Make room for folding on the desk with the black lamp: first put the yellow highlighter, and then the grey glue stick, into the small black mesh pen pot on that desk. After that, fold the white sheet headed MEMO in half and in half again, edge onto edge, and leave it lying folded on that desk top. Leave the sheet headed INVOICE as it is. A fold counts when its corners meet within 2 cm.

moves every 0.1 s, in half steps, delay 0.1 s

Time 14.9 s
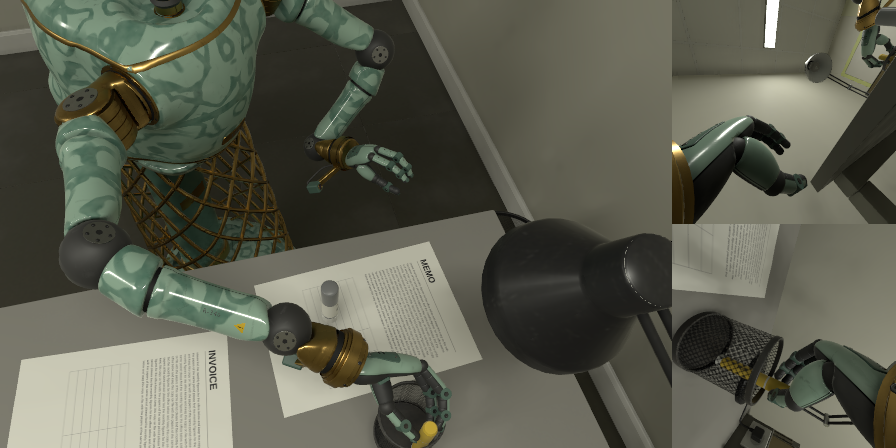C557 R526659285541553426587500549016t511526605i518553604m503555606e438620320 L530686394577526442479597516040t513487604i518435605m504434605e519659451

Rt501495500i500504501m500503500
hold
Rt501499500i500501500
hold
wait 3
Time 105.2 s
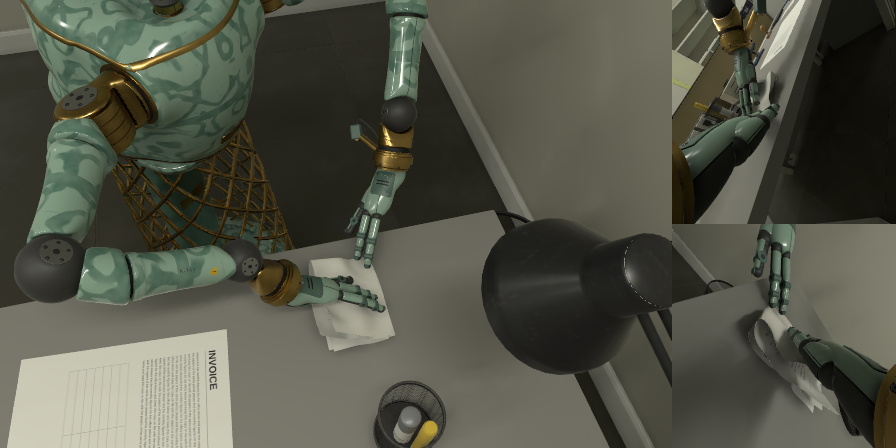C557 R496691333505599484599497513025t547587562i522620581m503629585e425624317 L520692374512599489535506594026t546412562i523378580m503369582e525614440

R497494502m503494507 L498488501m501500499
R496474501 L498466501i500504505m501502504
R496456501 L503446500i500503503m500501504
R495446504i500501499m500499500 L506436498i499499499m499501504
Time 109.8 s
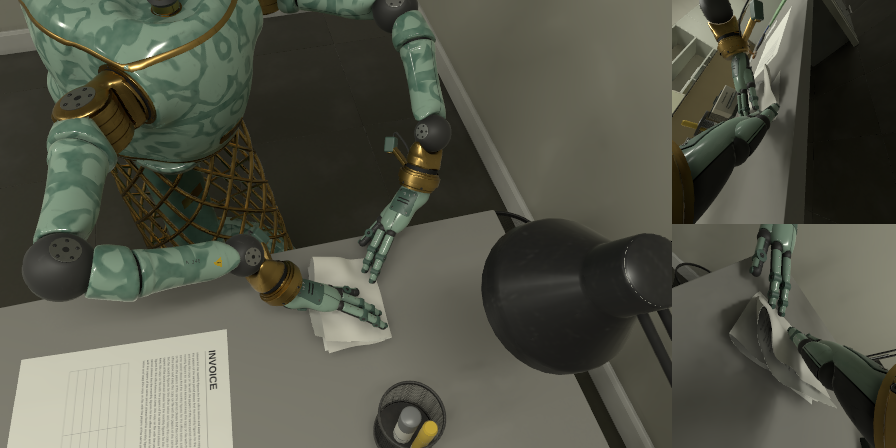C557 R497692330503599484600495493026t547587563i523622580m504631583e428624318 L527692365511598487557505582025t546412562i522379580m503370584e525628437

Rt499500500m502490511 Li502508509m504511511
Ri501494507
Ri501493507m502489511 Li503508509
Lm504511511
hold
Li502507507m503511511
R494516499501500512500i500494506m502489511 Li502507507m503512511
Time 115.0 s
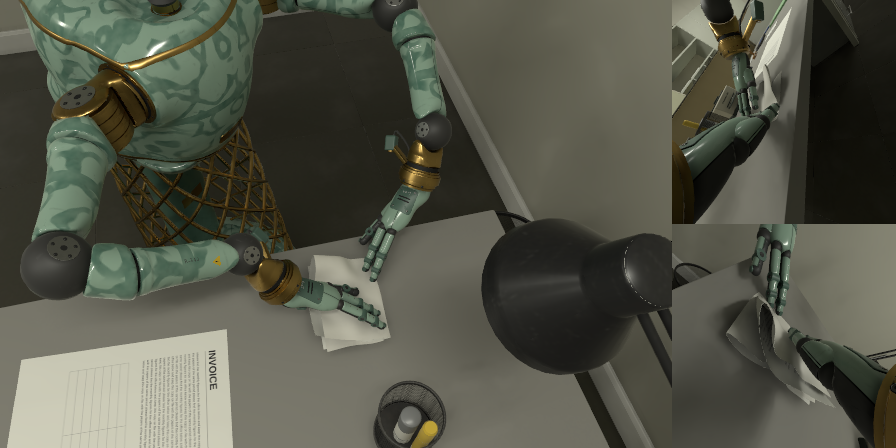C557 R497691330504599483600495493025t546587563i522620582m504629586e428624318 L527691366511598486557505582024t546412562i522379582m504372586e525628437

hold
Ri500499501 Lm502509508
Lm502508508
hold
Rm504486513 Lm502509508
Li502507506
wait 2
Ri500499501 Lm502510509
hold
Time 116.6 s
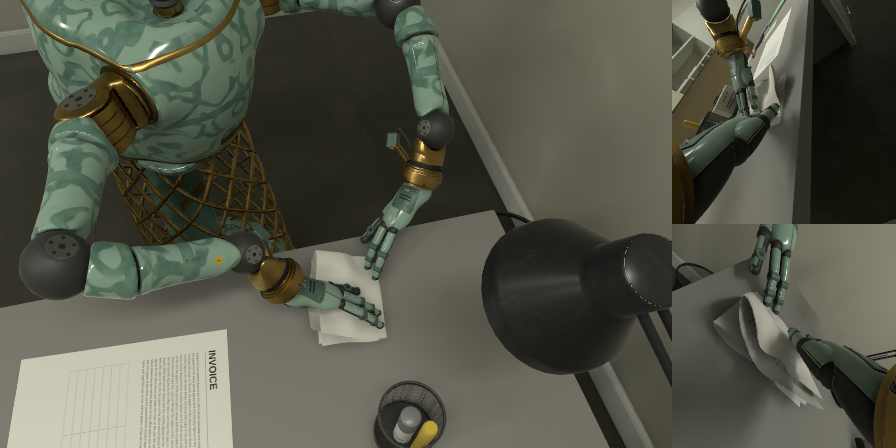C557 R497689330501599484600497493021t546587563i522620582m507621593e427621318 L528689366512599489557502582018t546412562i524385586m505378592e525625437

R486438495500492503500m498504496 L496436515i498496496m498494494
R481442484498484501500m497510491e464482502 L498450514i498495494m498494494
R474450467498476501500m498510491e451496501 L499472508i499496495
R468460456501468502500m499509492 Lm499497496
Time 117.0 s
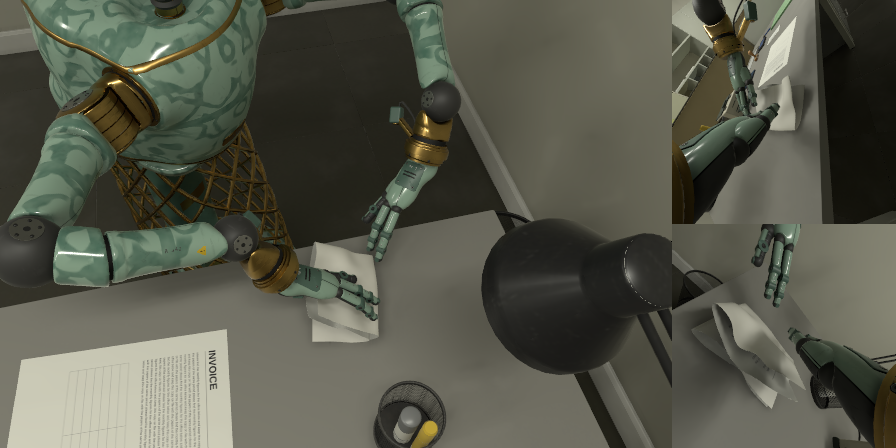C557 R495676328500599484600499499020t546587563i523620582m505620594e421615319 L528675367513599491557500582021t546412562i523382584m504375590e525616440

R473470463501470502500m499505495
R481478474500478500500
R490488490 Lm500499499
R496496501498496501500m500501499
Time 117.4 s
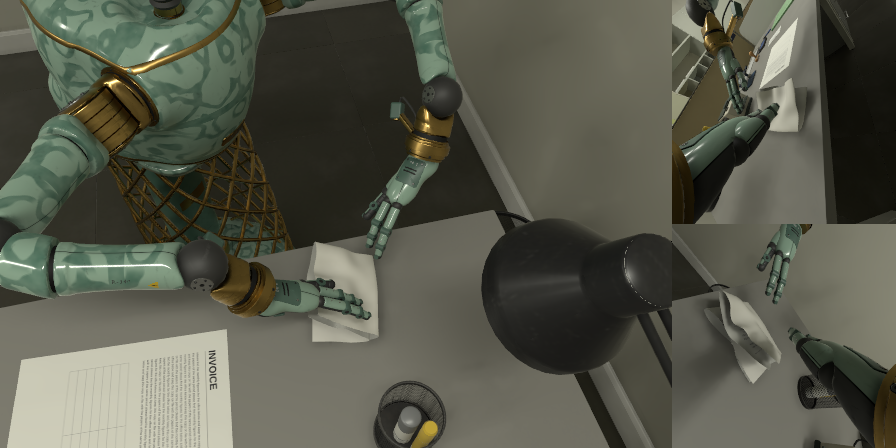C557 R489669319503599485598499519024t546587563i523620581m504628586e411617319 L528674367513599491557500582024t546412562i523380581m503372586e525615440

Li500500501
hold
hold
hold
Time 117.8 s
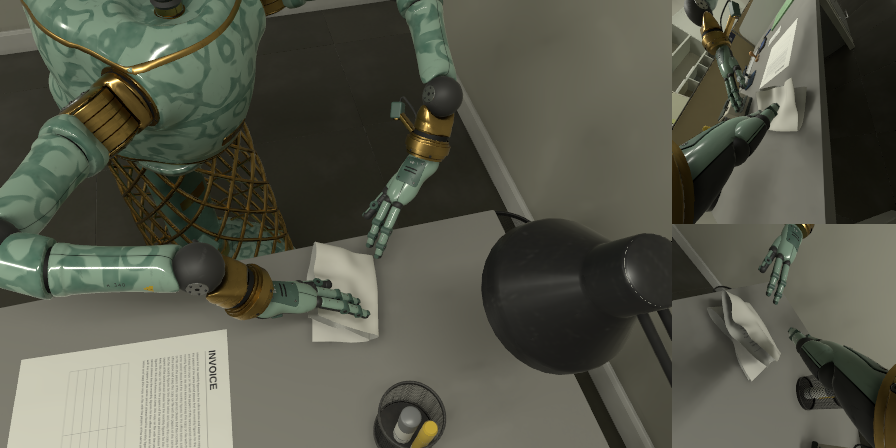C557 R489668319503599485598500521025t546587563i523620581m504629585e411617319 L528674368513599491557500582024t546412562i523380581m503371585e525615440

R498502501
Li500500499
hold
hold
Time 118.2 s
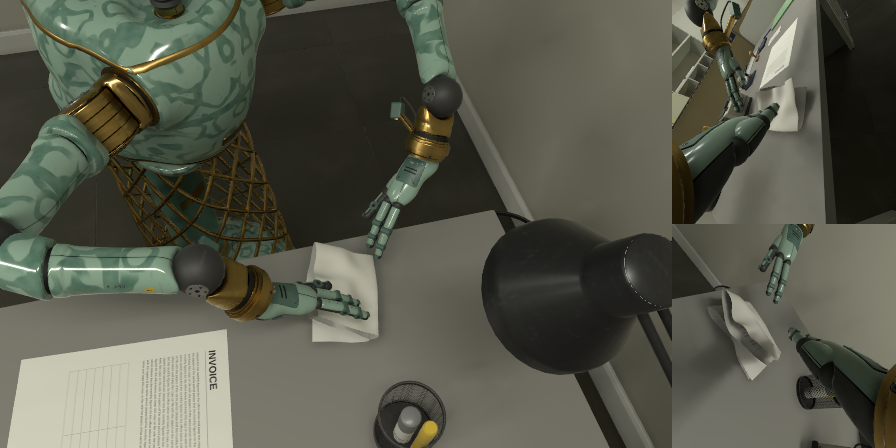C557 R489668319503599485598500521025t546587563i523620581m504629585e411617319 L528674368513599491557500582024t546412562i523380582m503371585e525615440

R475502506500500497500
R450506507502500493500 L495502504498498501500
R425508510506500491500 L479506513495492504500
R409512512507500490500 L463510524491486509500i500500501
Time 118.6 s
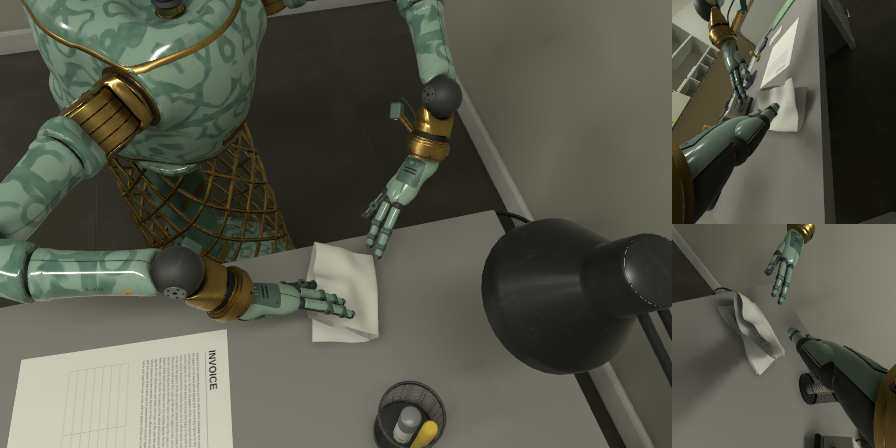C557 R482669319507599486598496521025t546587563i523620581m504629585e404621320 L528675368513599490556501583024t546412562i523380581m503371585e525615440

R403518514509500489500 L446516535487478512500
R409528515507500490500e423586571 L435520543485474513500
R438556510505498494500e450550557 L429522545485472516500
R472580506e478522528 L429524542484472519500
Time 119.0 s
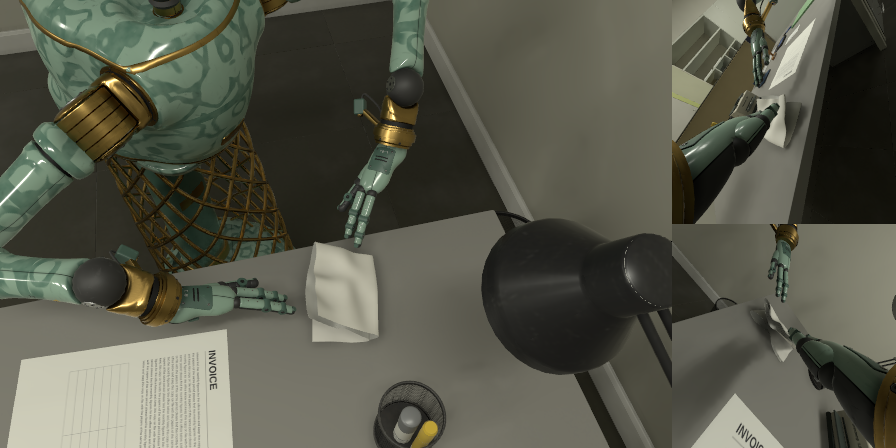C557 R463675322516598491597486520025t546587563i523620581m504629585e384642333 L515678375506598482540514590024t546412562i523380582m503371585e525611449

R502582503501500502500e503504498 L439536532486476515500i500500499
R524566502e521488475 L454548521491482511500
R545538504e540468453 L473550507495490506500
R559514506 L487544499
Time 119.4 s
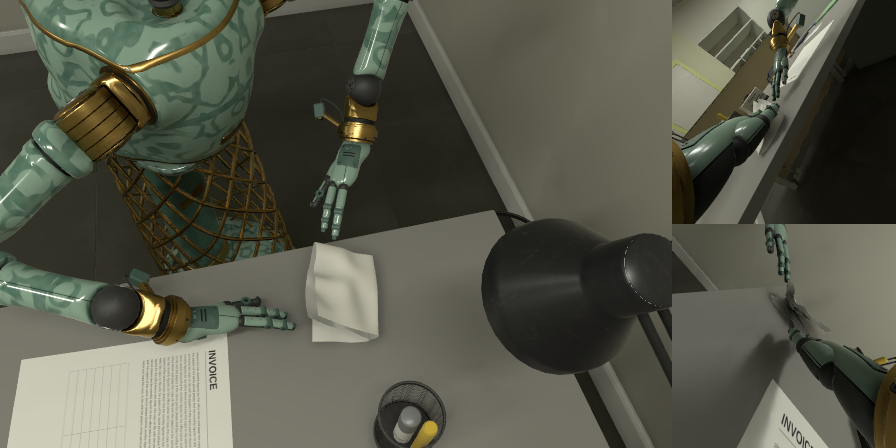C557 R465690322516598493597486520025t546587563i523620581m504629585e383644334 L503687381500597474523525594024t546412562i523380581m503371585e523607445

R558504505 L496526501
R547504503 Li500500501
R528512504499502498500
R512518506 L498498501
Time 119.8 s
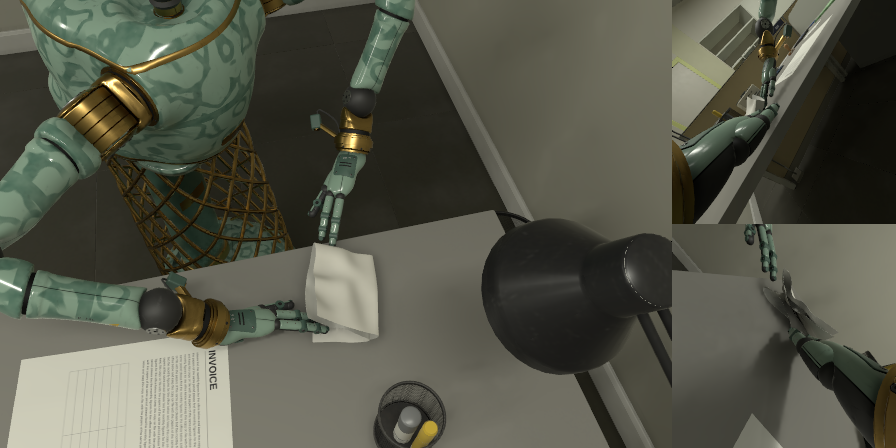C557 R476693322515599492597487520025t546587563i523620581m504629585e398627322 L503692381500596474522526594024t546412562i523380581m503371585e524611442

R502512506
Rm500497503
R498504501i501498503m501496505 Li500500499
Ri501497503
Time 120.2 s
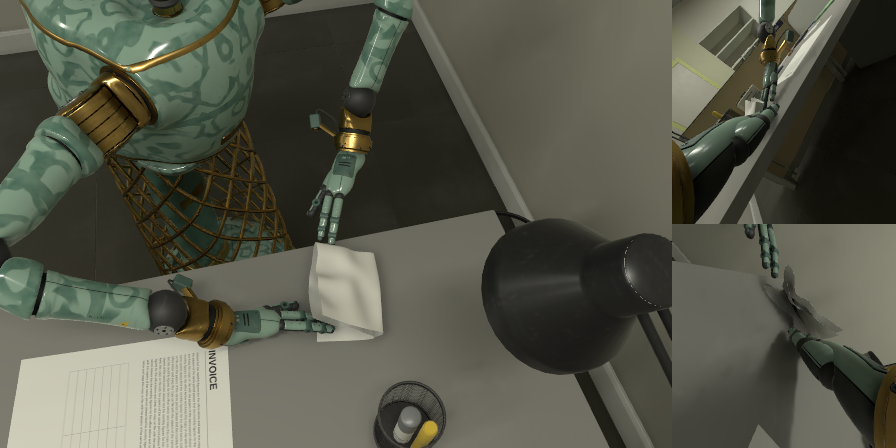C557 R478694323517598492597484520027t546587563i522622579m503632582e403625320 L502692380500597474523526594024t546412562i523380582m503371585e524611441

Ri501498503m501495506
Ri501497504m501495506
Rm501494507
Ri501498502 L501500502
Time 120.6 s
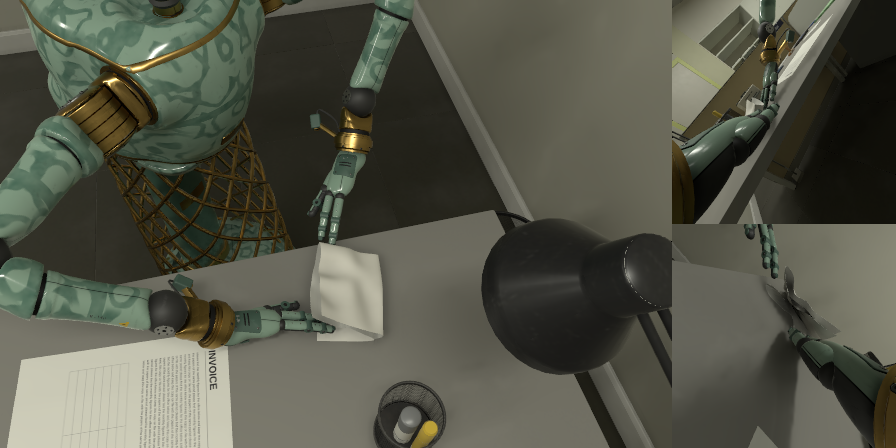C557 R478694323518598492597484520027t546587563i522622580m503631583e403625320 L502692380500596474523526594024t546412562i523380581m503371585e524611442

Ri501497503m502493507 Li500500501
Ri501497503m502493507 L501500502
Rm502493507
Ri500497503m502494507
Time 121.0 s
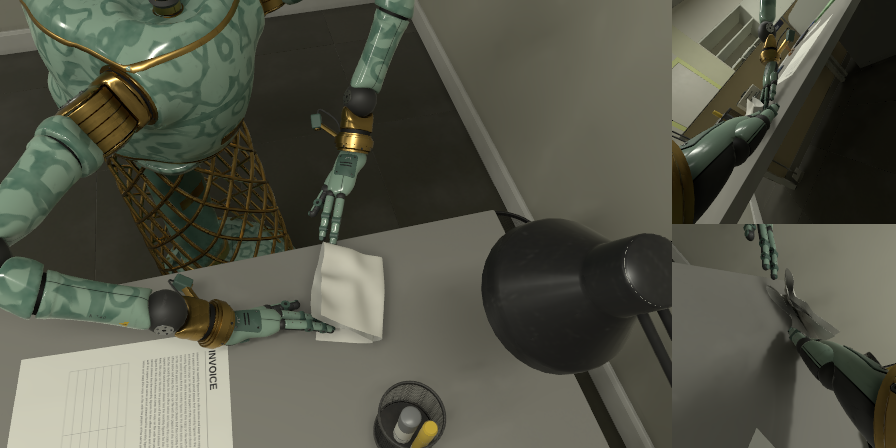C557 R478694323519598492597483520025t546587563i523620582m503629585e403625320 L503692380500596474523526594024t546412562i523380582m503371585e524611442

Ri501498501
L498500501500496500500i500500499
Ri501498501m503494507 L497498500500486500500
Ri500498500 L498498494500480500500
Rm503493507 L500500483500480500500
